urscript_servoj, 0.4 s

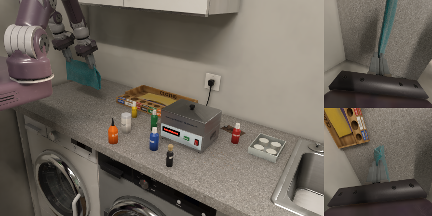R joints -31 39 5 99 -23 24 -37, 494 26 222, 30 -1 -96, -95 4 -30, 4. L joints 4 15 39 91 6 19 77, 503 216 223, 30 -1 -95, -95 4 -30, 5. Torso joints 902. Base. Camera -387 -1003 579, 76 51 -40, 58 -82 5
servoj([-0.5339, 0.6738, 0.0843, 1.7322, -0.4025, 0.4253, -0.6441]) # right
rq_move(243) # right
servoj([0.0777, 0.2561, 0.6727, 1.5854, 0.1117, 0.3265, 1.3457]) # left
rq_move(243) # left
set_torso([0.902])
set_base([0.000, 0.000, 0.0000])

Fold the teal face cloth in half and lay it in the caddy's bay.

servoj([-0.4236, 0.5983, 0.1444, 1.8032, -0.6157, 0.2998, -0.5587]) # right
rq_move(255) # right
servoj([-0.0613, 0.2437, 0.6820, 1.6018, -0.0916, 0.2251, 1.6942]) # left
rq_move(255) # left
set_base([0.000, 0.000, 0.0001])
